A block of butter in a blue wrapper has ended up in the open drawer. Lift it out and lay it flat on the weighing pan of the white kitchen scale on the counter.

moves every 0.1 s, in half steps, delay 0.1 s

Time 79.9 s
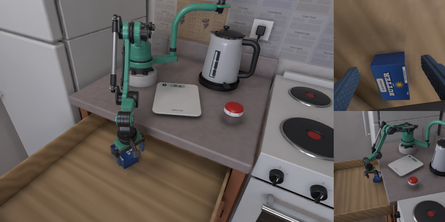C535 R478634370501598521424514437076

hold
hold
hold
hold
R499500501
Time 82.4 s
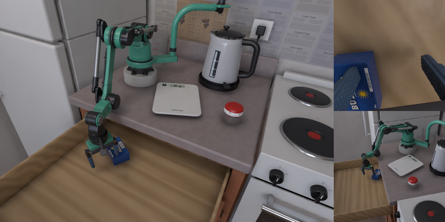C535 R455644372503600506420506440076

R496500460490506502500
R497496469492504500500
R501480484494504500500
R510464501499502501500
R526460519503502506500
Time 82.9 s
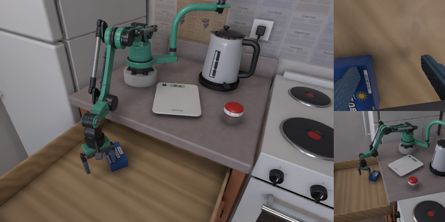C535 R454641365503600499418502443076

R537464530506504508500
R542476532507504507500
R537488528506504506500
R523496517504502504500
R509500508
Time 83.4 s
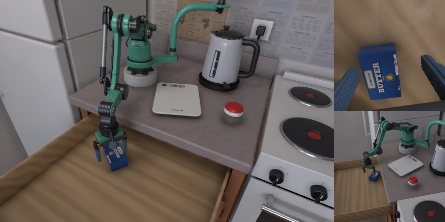C535 R463634372497600503416499446076

hold
R500500500
R500500500
R499506510503502500500
R495516523506502503500
R492526534509504505500
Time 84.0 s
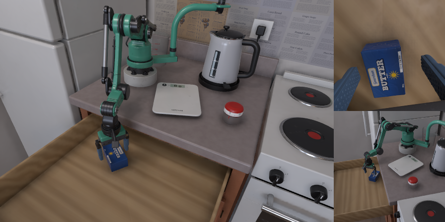C535 R463635374496600505416500446076

R491534538511506508500
R492540534513506507500
R493538524511504505500
R497534514
R499528507
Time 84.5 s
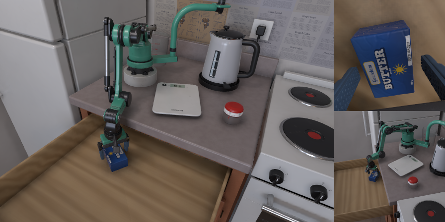C535 R461644382491599515414500450076

R500518503
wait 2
R500498500500500500497
hold
R500500500
hold
